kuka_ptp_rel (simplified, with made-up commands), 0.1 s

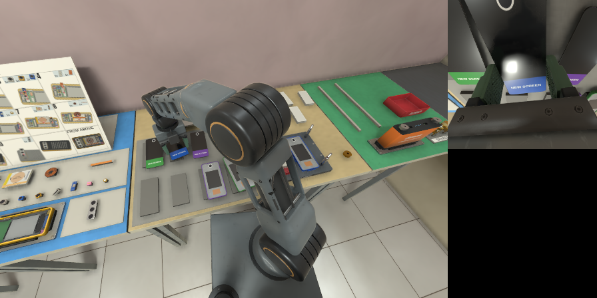R joints -41 27 93 2 66 18, 406 311 36, -9 -4 -100, 39 -92 0, 63. Torso joints 385. Base. Head -4 54. Camera 13 161 548, 58 -4 -81, -7 -100 0

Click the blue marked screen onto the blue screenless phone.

PTP_REL {A1 0.38, A2 -1.58, A3 0.22, A4 -0.05, A5 1.35, A6 -0.33}
GRIP(57.0)
